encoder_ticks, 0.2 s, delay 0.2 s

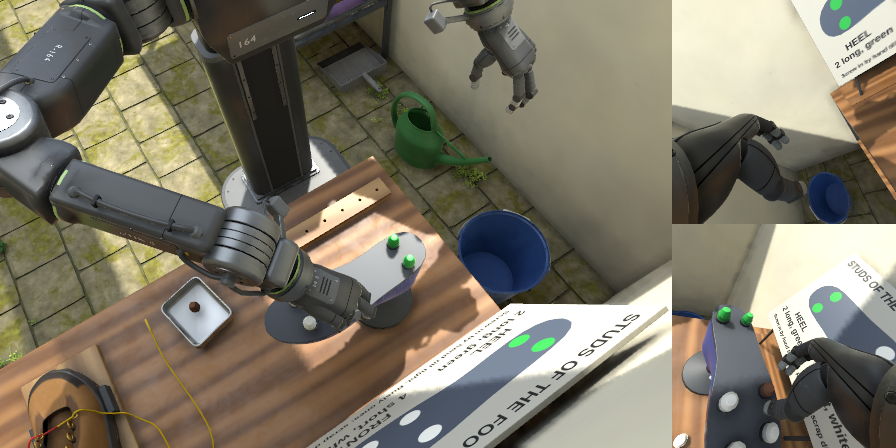R joints 108 46 -113 92 104 -43 -3, 590 -163 222, 1 1 -100, 71 70 1, 44, tips 12 12 105, 20 68 105, 5 69 105, -8 34 53, -17 33 49. L joints 139 53 -127 133 76 -76 96, 448 205 286, 0 0 -100, -95 -32 0, 53, tips 13 -7 104, 20 -72 106, 5 -72 105, -8 -34 55, -18 -33 50. Torso joints 701. Base. Camera 763 -244 864, -39 20 -90, 51 86 -4
3275,2573,768,3093,3230,1559,2013,44,12,12,105,20,68,105,5,69,105,-8,34,53,-17,33,49,3635,2648,599,3561,2909,1183,3143,53,13,-7,104,20,-72,106,5,-72,105,-8,-34,55,-18,-33,50,701,0,0,2048

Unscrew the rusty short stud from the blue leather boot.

3276,2573,769,3093,3231,1557,2013,44,12,11,105,19,68,105,5,68,105,-8,34,55,-17,33,50,3635,2648,599,3561,2909,1183,3143,53,13,-7,104,20,-72,106,5,-72,105,-8,-35,55,-18,-32,49,701,0,0,2049
